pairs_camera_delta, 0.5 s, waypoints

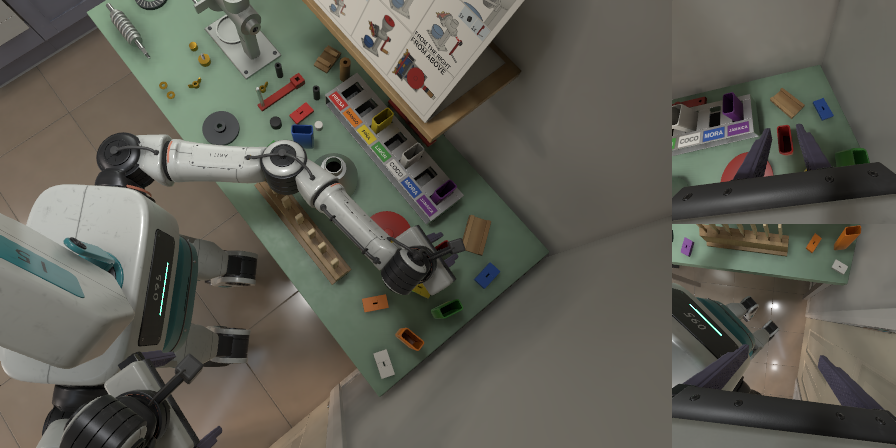R -232 272 691, 0 23 97, 59 78 -18, 128. L 241 53 973, 48 -11 87, 54 82 -19, 46. Camera 1063, 0 -23 -97

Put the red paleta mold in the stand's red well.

R: position x=+0 y=+0 z=+0 rotation rx=+0.0 ry=+0.0 rz=+0.1 | L: position x=+1 y=+7 z=+28 rotation rx=+0.0 ry=+0.0 rz=-0.1
